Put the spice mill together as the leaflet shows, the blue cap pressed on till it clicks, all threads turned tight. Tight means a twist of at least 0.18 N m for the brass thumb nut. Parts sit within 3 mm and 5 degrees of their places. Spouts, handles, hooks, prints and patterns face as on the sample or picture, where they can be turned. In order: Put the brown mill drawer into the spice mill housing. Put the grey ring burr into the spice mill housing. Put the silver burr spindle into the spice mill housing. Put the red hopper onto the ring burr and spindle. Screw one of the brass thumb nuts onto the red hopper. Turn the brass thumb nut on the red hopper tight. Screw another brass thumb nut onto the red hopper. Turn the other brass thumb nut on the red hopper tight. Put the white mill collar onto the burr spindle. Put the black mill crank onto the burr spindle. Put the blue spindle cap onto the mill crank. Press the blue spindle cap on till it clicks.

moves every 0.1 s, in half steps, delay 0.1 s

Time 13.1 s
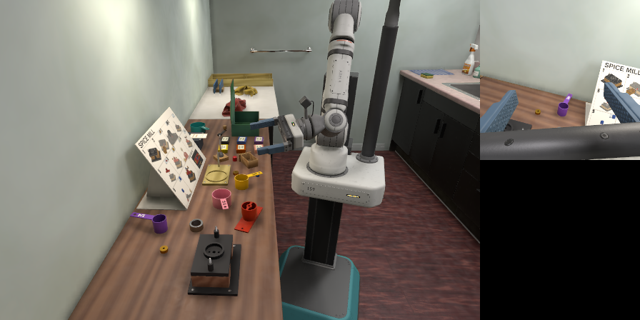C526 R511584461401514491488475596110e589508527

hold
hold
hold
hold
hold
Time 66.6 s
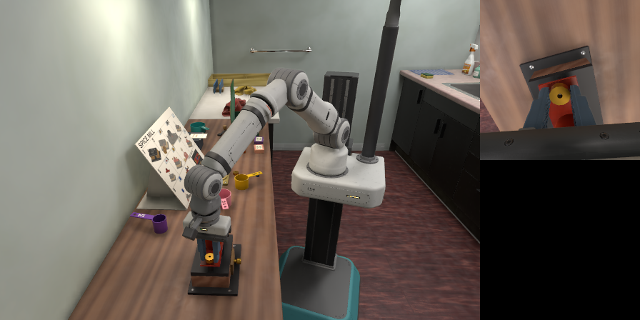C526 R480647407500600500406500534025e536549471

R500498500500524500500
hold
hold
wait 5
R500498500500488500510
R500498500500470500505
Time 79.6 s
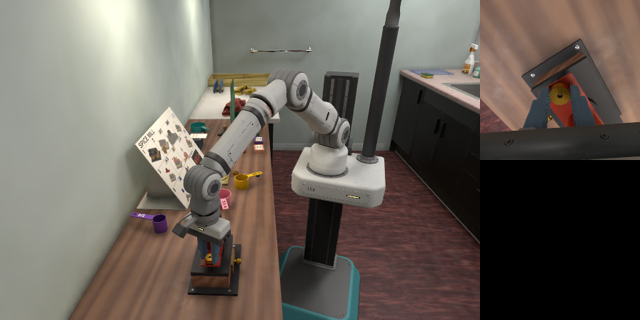C526 R479647407500600500414500552025e536550470

R500498500500470500505
R500498500500434500500
R501498502500402500500
R501500502500386500500
R501500502500382500500
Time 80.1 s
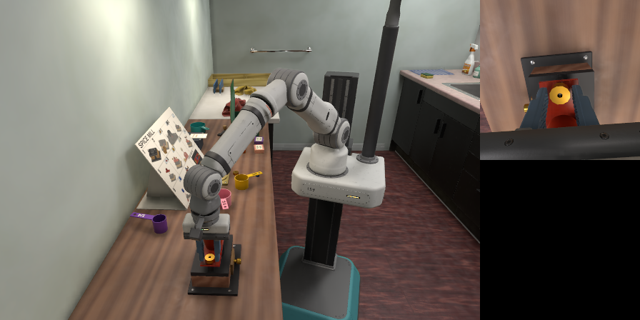C526 R479646407500600500400500496030e536550470

R500500500500382500500
R500500500499382498500
R500500500499382498500
R500500500500382500500
R500498500500382500500
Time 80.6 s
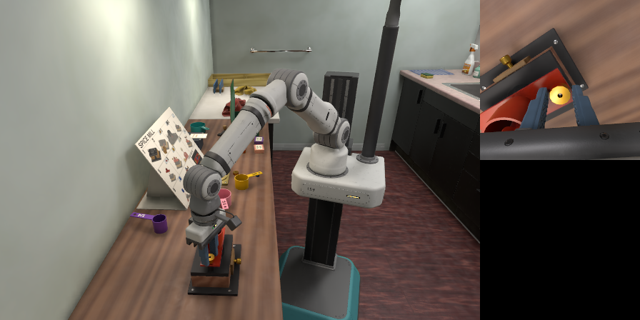C526 R479646407500600500460500409030e536550470

R500498500500382500500
R501500502500382500500
R501500502500382500500
R500500500499382498500
R500500500499382498500
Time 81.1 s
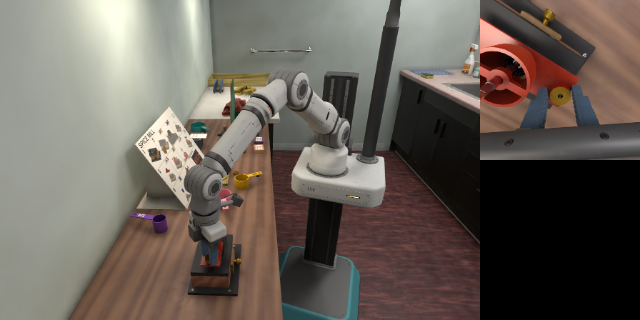C526 R480646407500600500565500424030e536549470

R500500500500382500500
R500498500498382501500
R500498500500382500500
R501500502500382500500
R502500499500382500500
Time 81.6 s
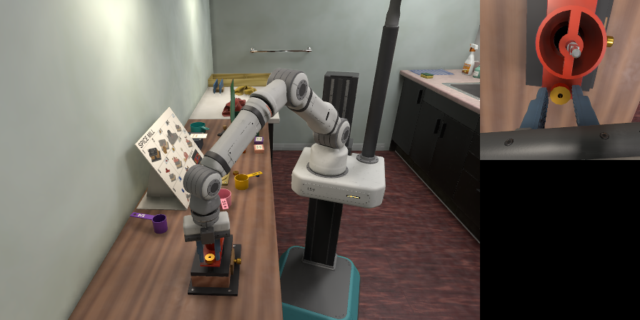C526 R479646407500600500597500525030e536550470

R500500500500382500500
R500500500500382500500
R501500502500382500500
R501498502498382501500
R500498500497382499500
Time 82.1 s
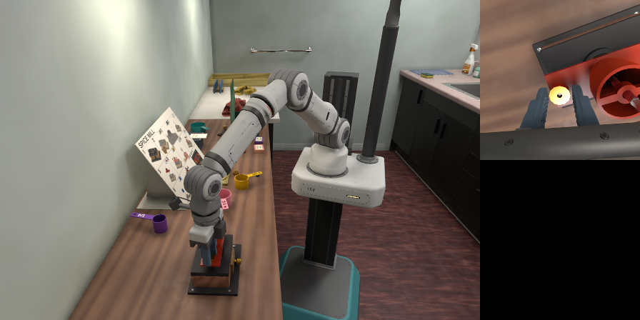C526 R480646407500600500520500598030e536550470

R500498500500382500500
R500500500500392500492
R500500500500442500500
R498500501500504500500
R500500500500560500495
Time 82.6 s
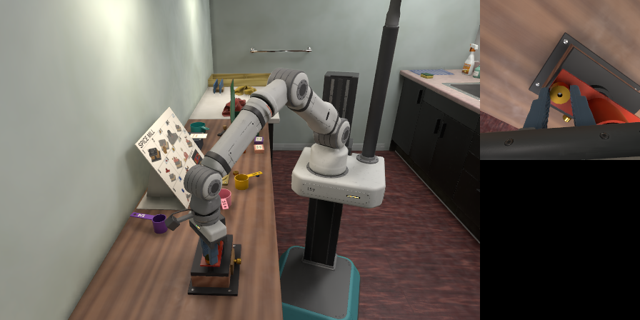C526 R480646407500600500444500583025e536550470

R500500500500600500500
R498500501500616500500
R498500501500618500500
R498500501500618500500
R498500501501618502500
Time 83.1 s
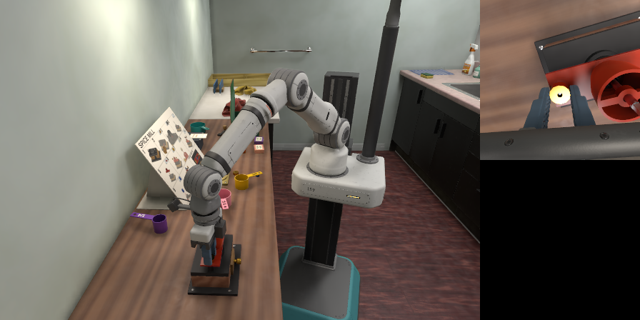C526 R480646407500600500536500593025e536550471

R499500503503618501500
R499498503502618499500
R499498503500618500500
R499498503500618500500
R501498502500618500500
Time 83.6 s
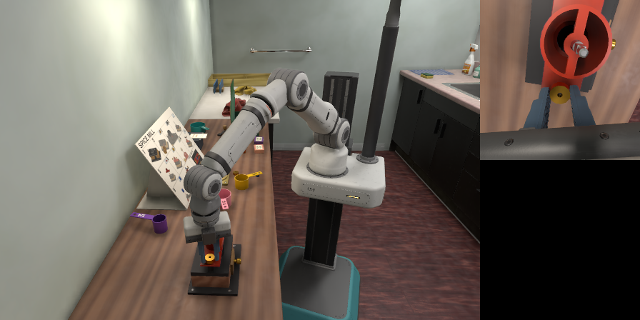C526 R479646406500600500600500509025e536550470

R501498502500618500500
R501498502502620499500
R501498502502620499500
R501498502500618500500
R503498501500618500500
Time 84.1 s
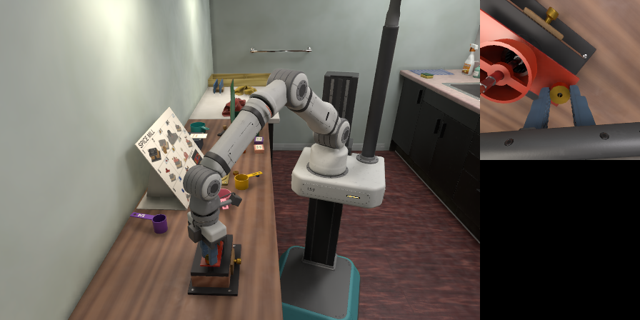C526 R479646407500600500551500414025e536550470

R503498501500618500500
R503498501500618500500
R503498501500618500500
R503498501500618500500
R502498499500618500500
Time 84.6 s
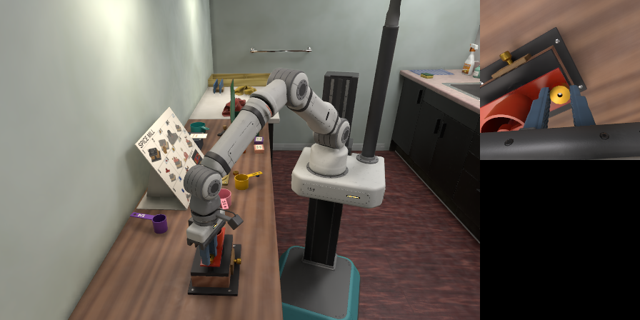C526 R479647407500600500446500416025e536550471

R500498500500620500500
R500498500500620500500
R501498502500620500500
R500500500500620500500
R500500500500612500500
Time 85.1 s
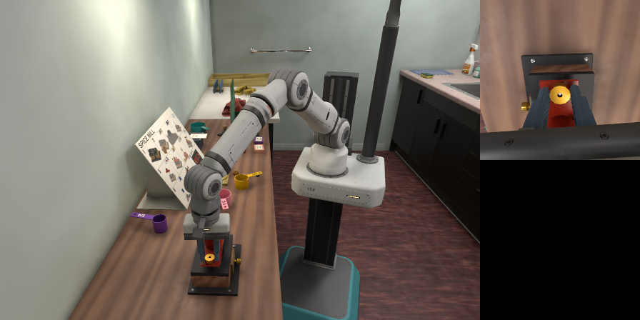C526 R479646407500600500401500512026e536549471

R500500500500570500500
hold
hold
R500500500500502500500
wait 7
R500500500500490500510
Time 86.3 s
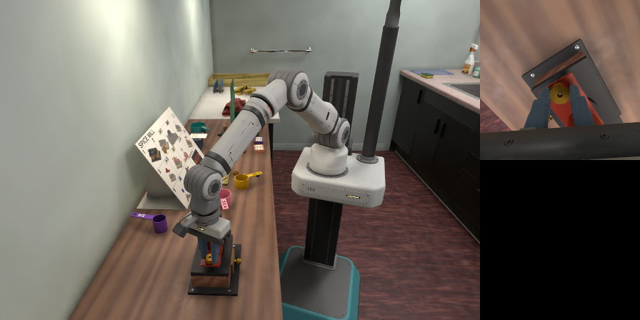C526 R479646407500600500414500552024e536550470

R500500500500472500507
R500500500500436500500
R501500502500400500500
R501500502500384500500
R500500500500382500500
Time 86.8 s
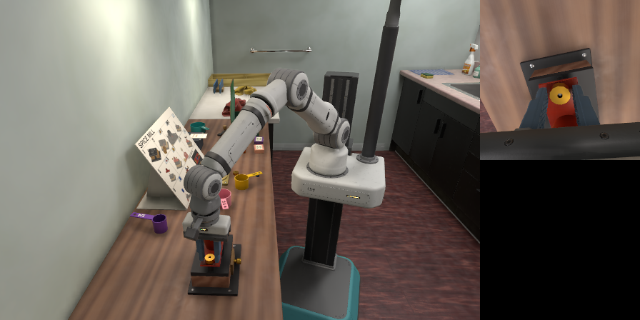C526 R479647407500600500400500507031e536550470

R500500500500382500500
R500500500500382500500
R500498500499382498500
R500498500499382498500
R500500500500382500500
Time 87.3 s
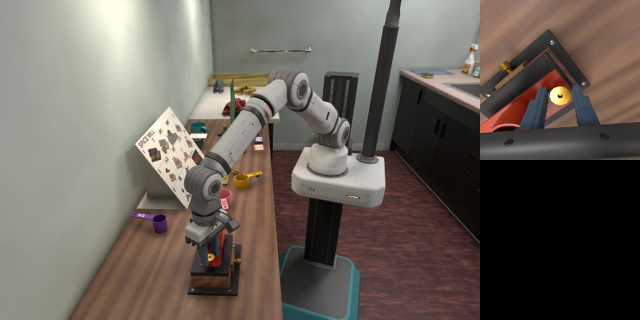C526 R480647407500600500450500414031e536550470

R501500502500382500500
R501500502500382500500
R500500500500382500500
R500498500500382500500
R500498500500382500500
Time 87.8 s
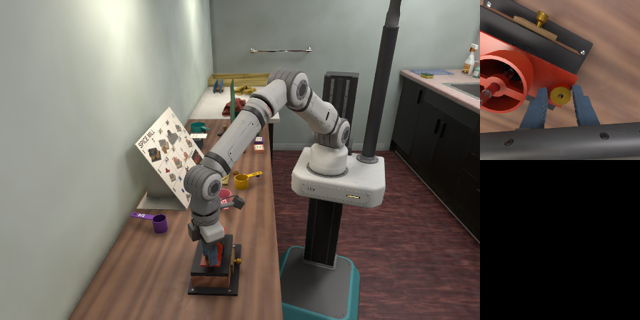C526 R479647407500600500556500417031e536550470

R500500500500382500500
R500500500500382500500
R500500500500382500500
R501500502500382500500
R501500502500382500500
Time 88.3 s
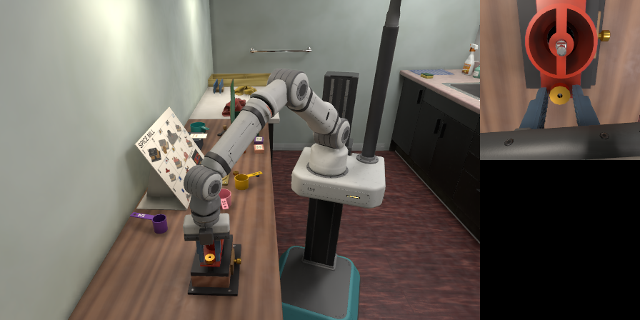C526 R479647407500600500599500514031e536550470

R500498500499382498500
R500498500499382498500
R500500500500382500500
R500500500498382501500
R500500500498382501500
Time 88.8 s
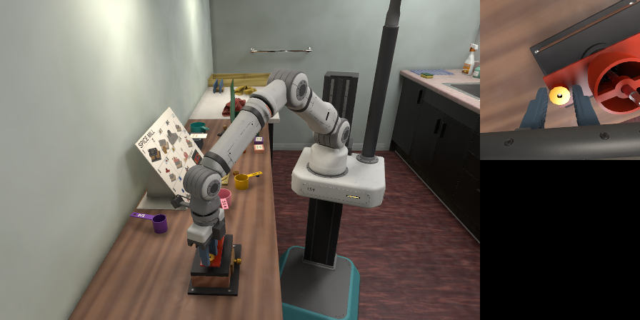C526 R479647407500600500531500595031e536550470

R501500502500382500500
R500498500500392500488
hold
R500500500500504500500
R501500502500560500500
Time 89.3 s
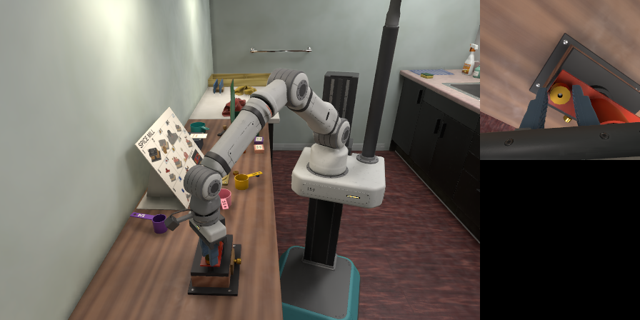C526 R479646407500600500443500582027e536550470

R500500500500600500500
R500500500500616500500
R500500500500618500492
R501500502500620500490
R501500502500620500490
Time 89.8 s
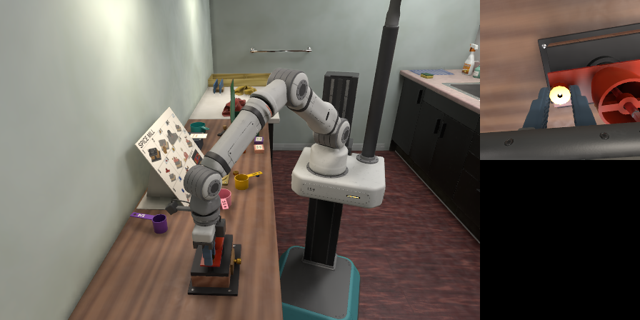C526 R480647407500600500524500597026e536550470

R501500502502620499500
R501500502502620499500
R501500502500622500490
R501500502500622500490
R501500502502620499490
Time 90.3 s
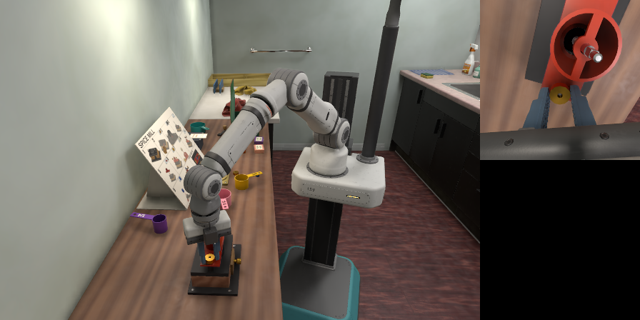C526 R479647407500600500598500521025e536549471

R500500500502620499500
R500500500500622500490
R500498500500622500490
R500498500500622500500
R500498500500622500490
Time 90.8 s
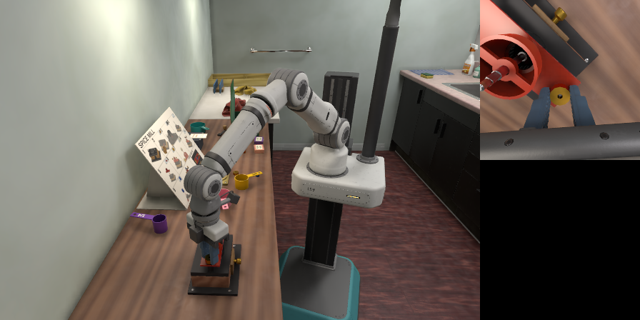C526 R480647407500600500562500421025e536550470

R500500500500622500490
R500500500500620500500
R500500500500618500500
R500500500500622500490
R501500502500622500490
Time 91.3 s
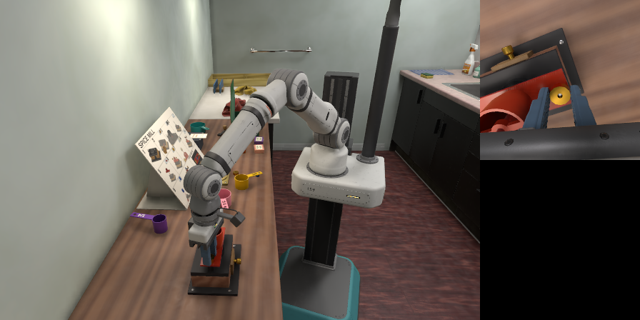C526 R480647407500600500457500410026e536550470

R501500502500622500500
R501498502502622499490
R501498502502622499490
R500498500500620500500
R500500500500610500500
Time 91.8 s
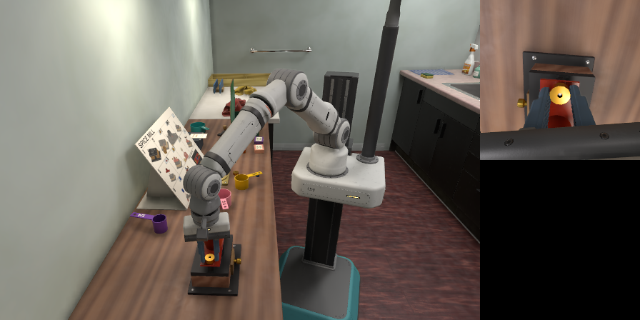C526 R479647407500600500400500501024e536550470

R500500500500572500490
R500500500500528500490
R500500500500506500490
hold
hold
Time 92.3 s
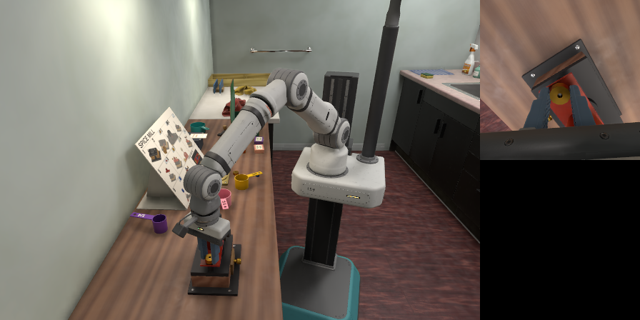C526 R479647407500600500414500552024e536550471

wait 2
R500500500500490500510
R500500500500474500506
R501500502500440500500
R501498502500410500500
R500498500500398500500
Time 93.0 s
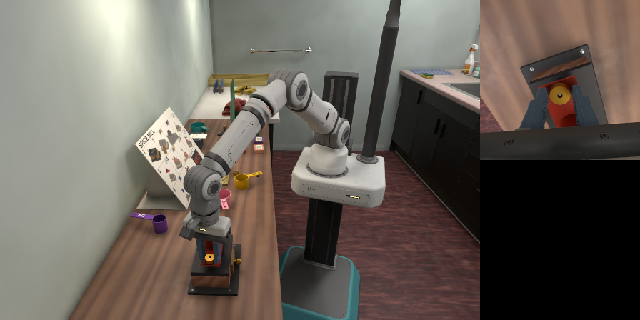C526 R480647407500600500403500522030e536550470

R500500500500394500500
R500500500500394500500
R500498500500404500489
hold
R500500500500504500500
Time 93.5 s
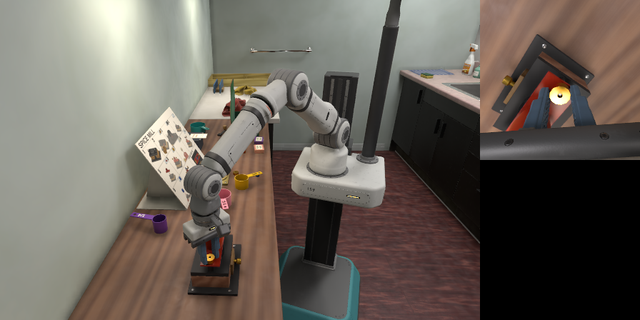C526 R479647407500600500423500437025e536550470

R501500502500554500500
R501500502500592500491
R501500502500608500490
R500500500500602500490
R500500500500564500500
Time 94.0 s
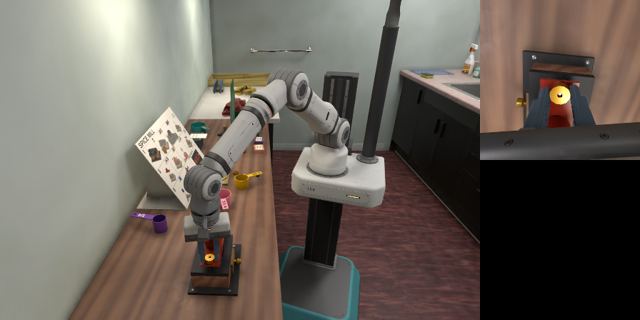C526 R479647407500600500400500498024e536550470

hold
R500500500500506500500
hold
hold
R500500500500502500510
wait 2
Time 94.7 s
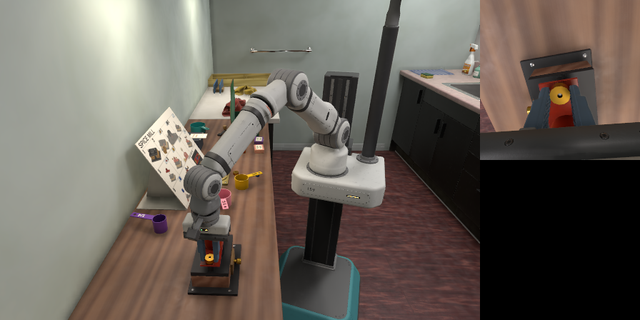C526 R479647407500600500401500515024e536550470

hold
hold
hold
R501494502
R501470504
R501442508
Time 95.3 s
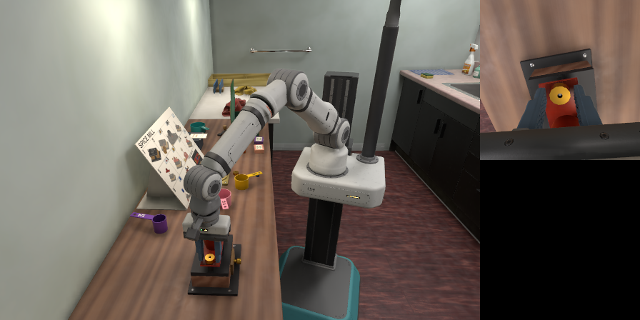C526 R479646407500600500401500516034e536550470

R504420533500492500500
R507416564500484500500
R510430593500478500500
R512454611500474500510
R514476621500470500500
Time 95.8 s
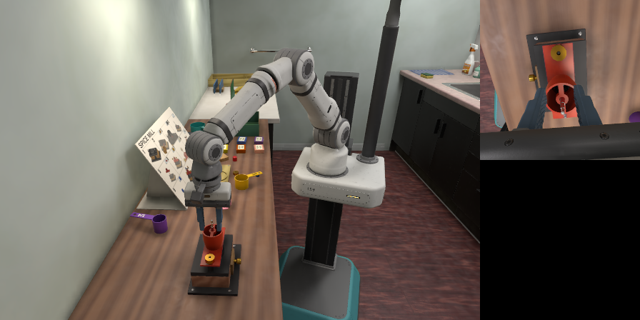C526 R481628420500600500400500506034e542535482

R514488625500468500500
R512498626502466499500
R513508624502462499500
R513514624502460499500
R513514624502460499500
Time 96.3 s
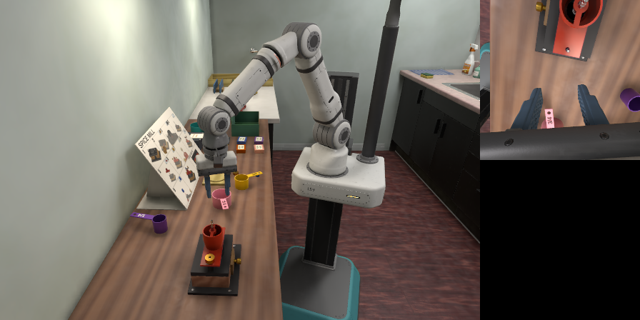C526 R484625453500600500403500474044e550521502

R513518624500460500500
R512522622500458500500
R512524622502458499500
R512526622502458499500
R512528622502458499500
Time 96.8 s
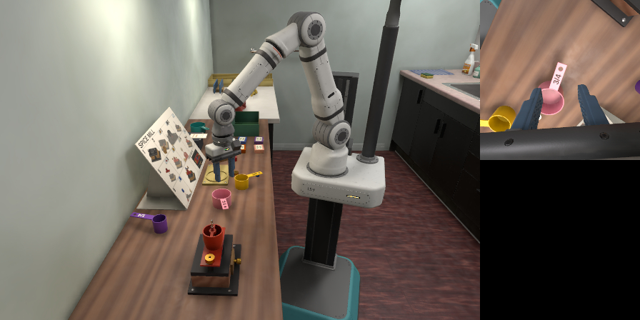C526 R488630487500600499421499439044e556515517

R512528622502458499500
R512532620502460499500
R511534618501462502500
R511536618501464502500
R512536620502466499500
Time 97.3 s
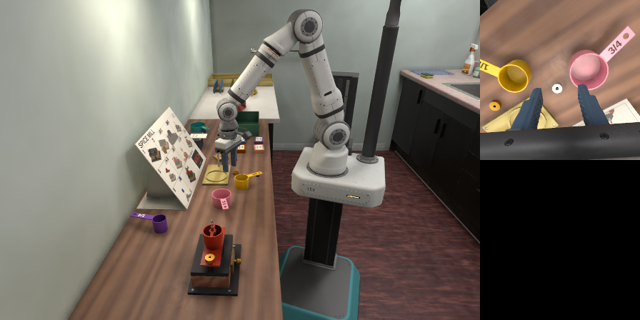C526 R491639520500600499449499414044e557514528

R509540619502468499500
R508544617502470499500
R509548612503474501500
R510552603503480501500
R506550577502488499500
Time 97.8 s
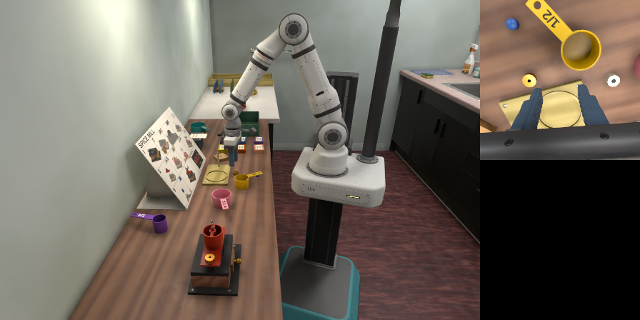C526 R495650552500600499476499403044e549517541

R501542549502494499500
R500526522
hold
hold
hold
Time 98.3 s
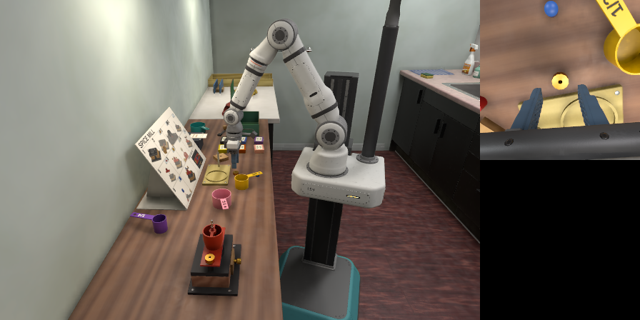C526 R496659564500600500482500402044e543521548

hold
R500526500
R500552500500498500500
R500554500
R500540500500498500478
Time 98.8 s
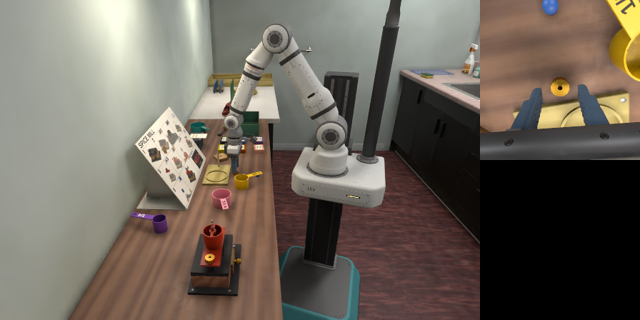C526 R496667564500600500483500402044e538524549

R502520499
R500506500
R500500500
hold
hold
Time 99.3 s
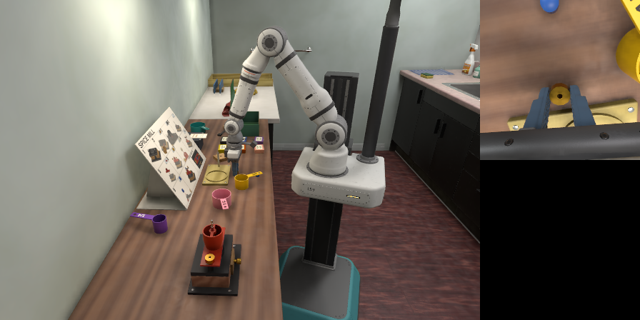C526 R496670564500600500483500401025e534527551

R500500500500500500496
hold
R499496498
R493478488500498500500
R485458472500490500500
R473448446500466500500
R464452424500444500500
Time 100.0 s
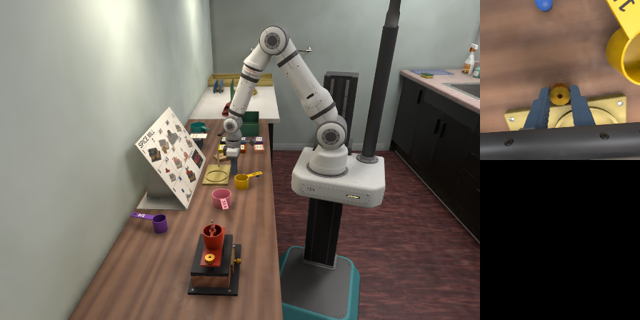C526 R494666561500600500486500401024e537525548

R463460414498432501500
R468468416498426501500
R474472420498424501500
R477476423500424500500
R478478427500424500500
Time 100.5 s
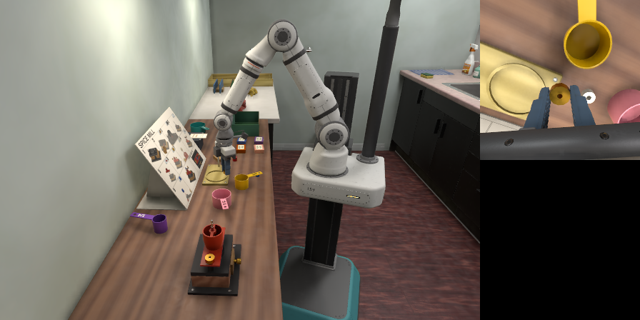C526 R485655539500600500548500412024e540521535

R482480430498424501500
R485482433498424501500
R487482432500424500500
R489484431500422500500
R490484433500422500500
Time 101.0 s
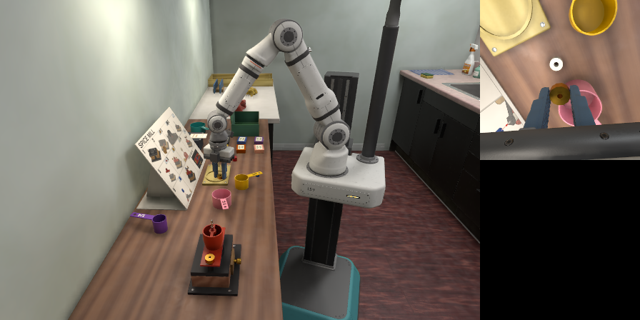C526 R481650520500600500594500466024e542521526

R492486435499424498500
R492486435497424499500
R494486434498424501500
R496486433498424501500
R498486432500424500500
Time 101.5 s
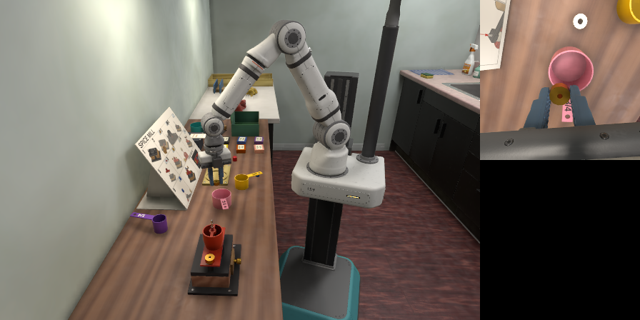C526 R478646501500600500592500538024e542521518

R498486432500424500500
R499486430500424500500
R500486427498424501500
R501488425498424501500
R504488421499424498500
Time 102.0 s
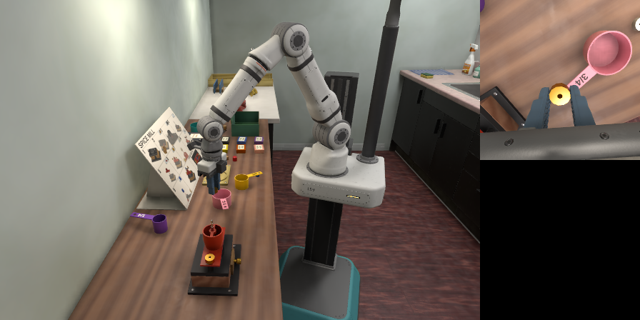C526 R478642482500600500543500590024e543522510

R508488414499424498500
R510488408498424501500
R513492401498426501500
R514494396500432500500
R510500413500456500500
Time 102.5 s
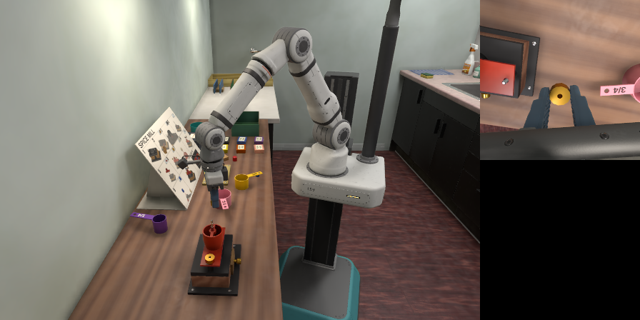C526 R480639457500600500473500596024e543526499

R506506438498480501500
R504504471
R501500491
R500500500500500500500
R499500503
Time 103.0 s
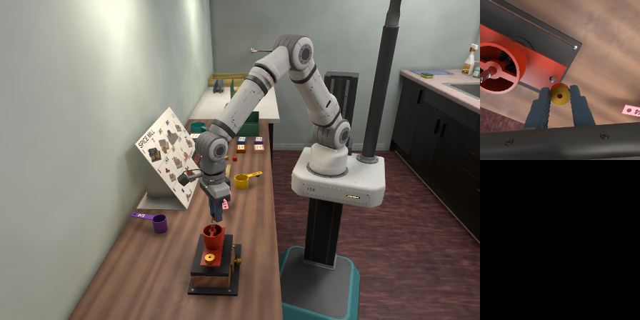C526 R482640443500600500453500588024e542529492

R500502500
R498512490
R498524479
R498530484
R500526494
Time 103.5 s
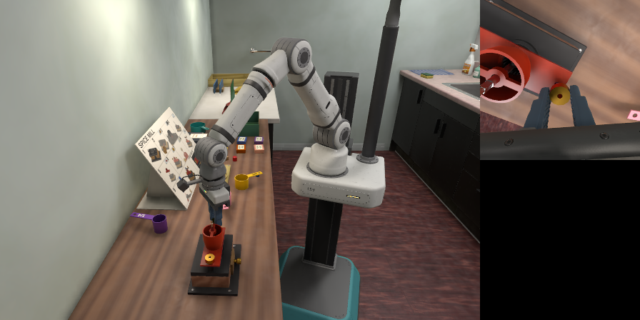C526 R482644440500600500452500588024e541531490

R501514502
hold
hold
R501500502500528500500
R501500502500560500500
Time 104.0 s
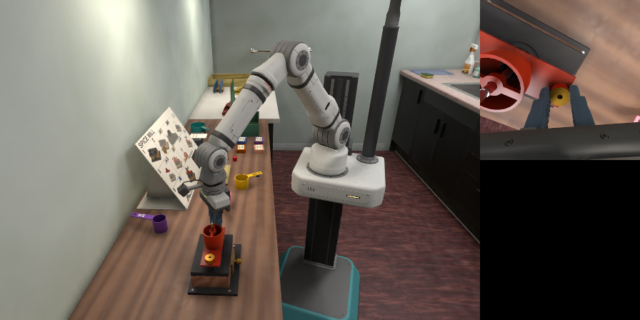C526 R482647440500600500455500589024e540533489

R501500502500588500500
R500500500500606500500
R500500500500612500500
R500500500500614500500
R500500500500614500500
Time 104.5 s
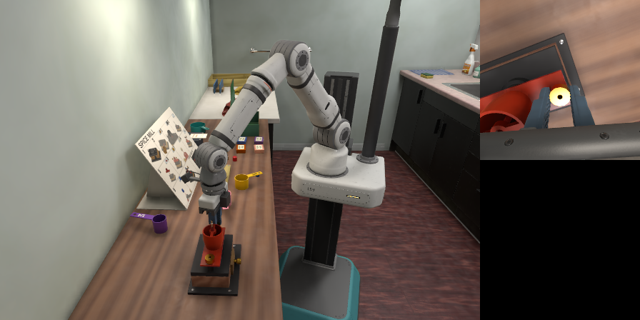C526 R482647440500600500543500590024e540533488

R500500500500614500500
R500500500500616500500
R498500501500616500500
R498500501500614500500
R498500501500614500500
